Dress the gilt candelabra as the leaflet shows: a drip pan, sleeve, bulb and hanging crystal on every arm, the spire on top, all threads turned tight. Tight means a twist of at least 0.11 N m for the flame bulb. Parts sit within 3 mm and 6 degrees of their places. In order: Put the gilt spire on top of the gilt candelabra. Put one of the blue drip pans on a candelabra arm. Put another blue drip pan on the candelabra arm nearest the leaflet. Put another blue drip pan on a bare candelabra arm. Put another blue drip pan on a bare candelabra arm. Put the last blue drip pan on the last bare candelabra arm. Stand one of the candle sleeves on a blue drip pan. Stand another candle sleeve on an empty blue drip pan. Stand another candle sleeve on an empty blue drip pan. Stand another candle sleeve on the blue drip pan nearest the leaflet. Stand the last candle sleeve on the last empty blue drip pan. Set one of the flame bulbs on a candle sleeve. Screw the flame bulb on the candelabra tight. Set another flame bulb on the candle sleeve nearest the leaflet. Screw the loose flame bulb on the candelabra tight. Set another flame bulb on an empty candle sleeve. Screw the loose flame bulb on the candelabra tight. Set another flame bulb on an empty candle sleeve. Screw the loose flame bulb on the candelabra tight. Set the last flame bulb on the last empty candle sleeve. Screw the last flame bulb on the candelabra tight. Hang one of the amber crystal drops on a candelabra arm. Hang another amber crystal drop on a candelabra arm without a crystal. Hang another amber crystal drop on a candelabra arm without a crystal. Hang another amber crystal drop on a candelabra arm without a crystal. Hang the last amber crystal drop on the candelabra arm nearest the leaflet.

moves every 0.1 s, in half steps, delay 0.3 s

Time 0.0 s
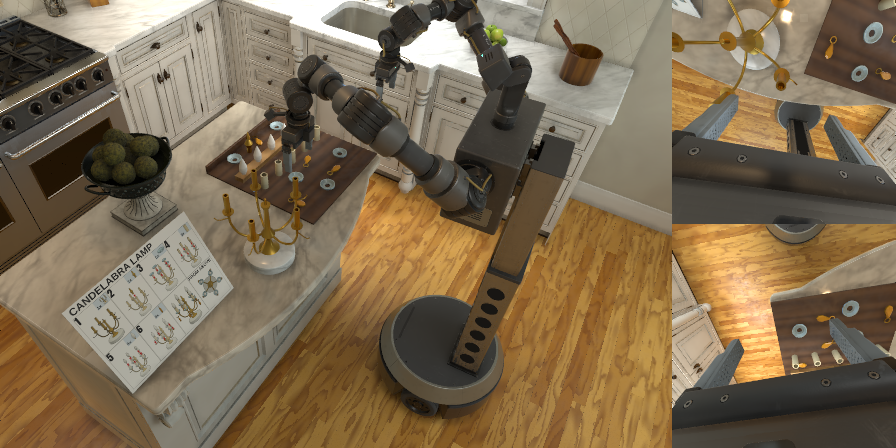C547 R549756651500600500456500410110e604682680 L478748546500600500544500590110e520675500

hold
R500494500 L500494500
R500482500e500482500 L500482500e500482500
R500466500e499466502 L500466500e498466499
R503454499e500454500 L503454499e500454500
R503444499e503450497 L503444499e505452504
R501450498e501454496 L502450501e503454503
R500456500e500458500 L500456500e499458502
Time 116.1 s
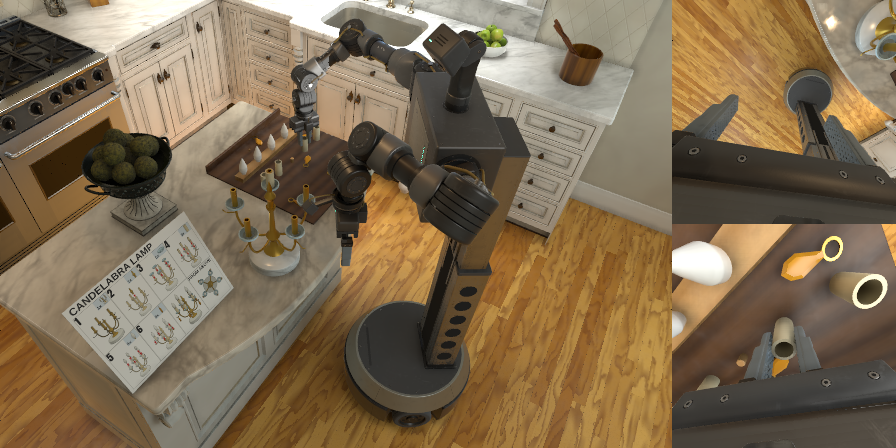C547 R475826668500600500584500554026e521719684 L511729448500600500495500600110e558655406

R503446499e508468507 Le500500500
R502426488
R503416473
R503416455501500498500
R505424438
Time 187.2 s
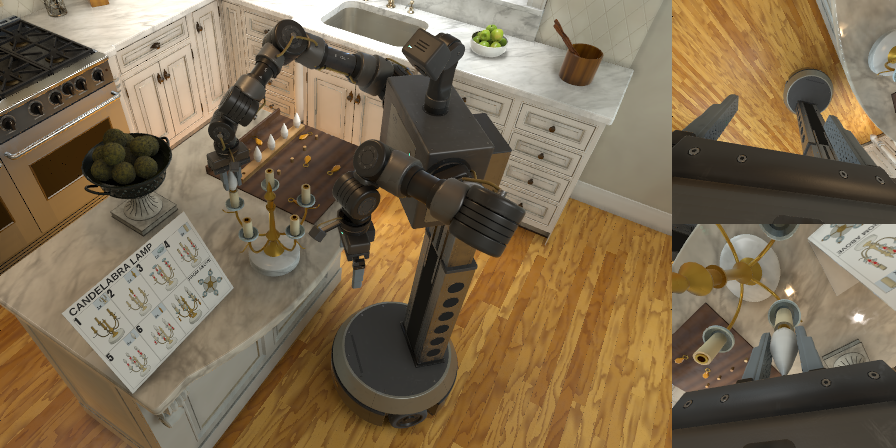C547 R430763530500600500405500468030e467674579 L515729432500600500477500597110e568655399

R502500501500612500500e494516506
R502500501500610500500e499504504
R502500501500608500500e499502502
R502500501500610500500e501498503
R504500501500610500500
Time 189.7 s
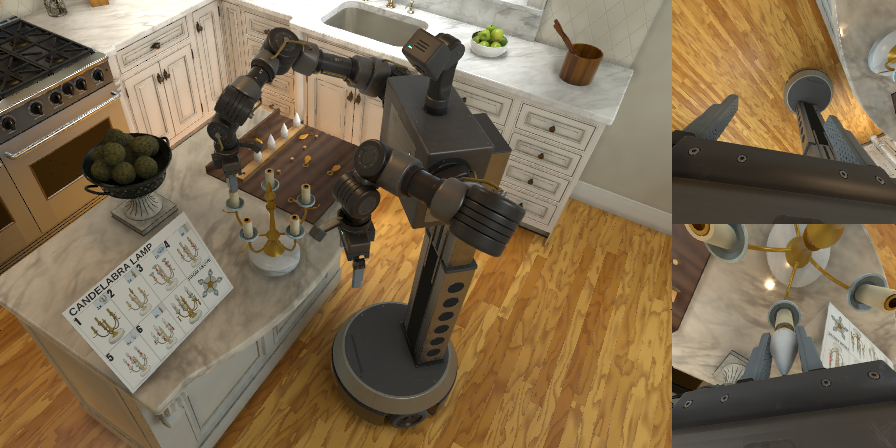C547 R430763531500600500522500403030e463681581 L515729432500600500477500597110e568656400

hold
R500500500500500500511
hold
hold
hold
R500500500500486500500
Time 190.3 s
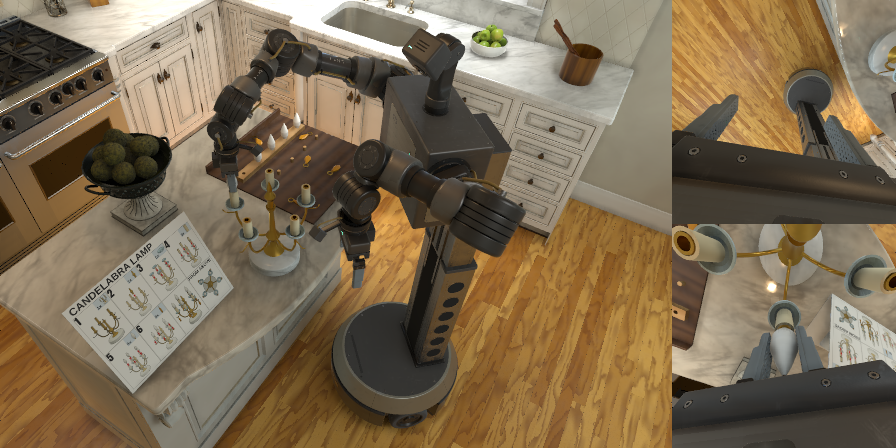C547 R430763531500600500519500402041e463681582 L515729432500600500477500597110e568656400

R500500500500460500500
R500498500500432500500e510480495
R502498501500408500500
R502498501500394500500
R500500500500390500500
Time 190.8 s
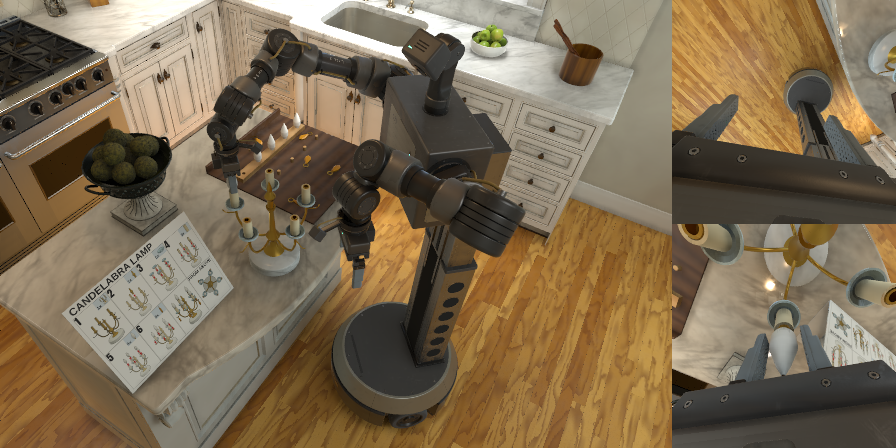C547 R430763531500600500552500415041e464680581 L515729432500600500477500597110e568656400

R499500502500390500500e513474492
R499500502499390502500
R500500500500392500500e507488498
R500500500500392500500e500500500
R500500500500390500500e500500500
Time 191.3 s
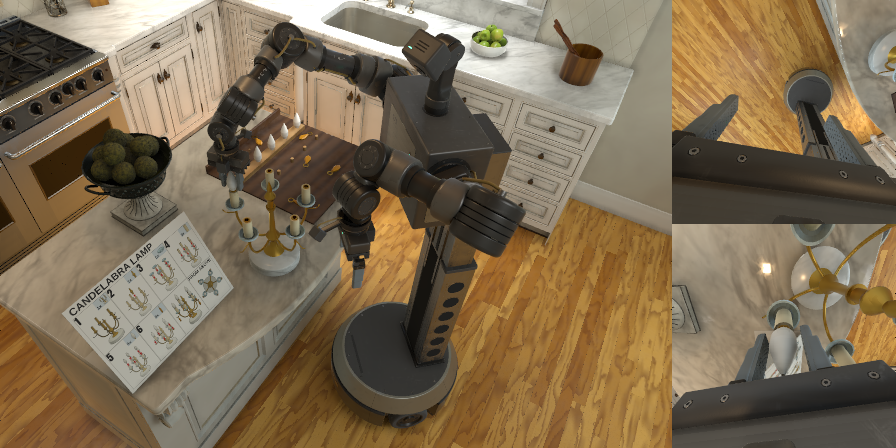C547 R430763531500600500599500489041e467673579 L515729432500600500477500597110e568656400

R499500502500392500500e500498500
R500498500500392500500e500500500
R500498500500390500500e497504501
R500500500500390500500
R500500500500390500500e502498501
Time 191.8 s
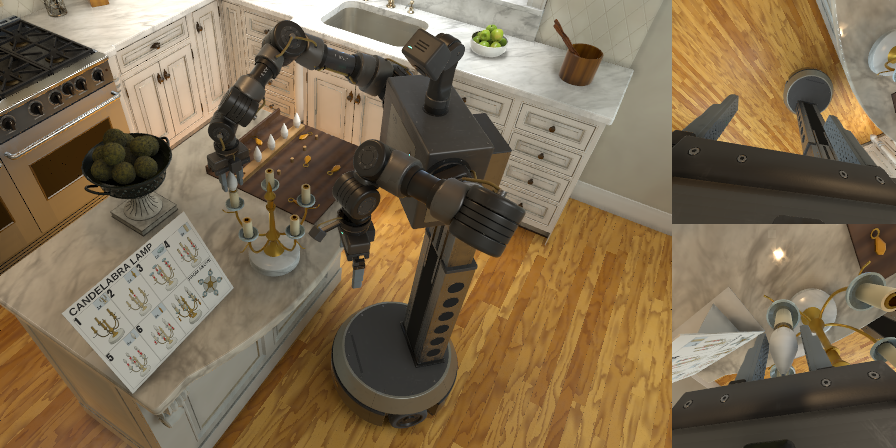C547 R430763531500600500564500577041e467673579 L515729432500600500477500597110e568655400

R500500500500392500500e499502502
R500500500500390500500
R499500502500390500500e502498501
R502500501500392500500e498504506
R500500500500390500500e498504506
